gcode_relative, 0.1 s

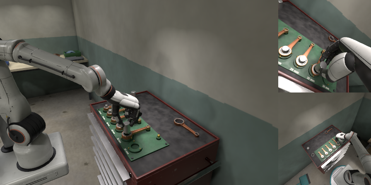R 469 -182 96, 1 1 -100, 100 0 1, 21, tips 22 46 176, 35 88 178, 8 88 177, -14 60 80, -31 59 72. Base. Camera 197 -810 562, 44 80 -41, 87 -48 -1

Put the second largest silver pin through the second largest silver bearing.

G91 G1 X-0.2 Y-0.1 Z-1.7 A0.1 B-0.2 C0.0 S6.3
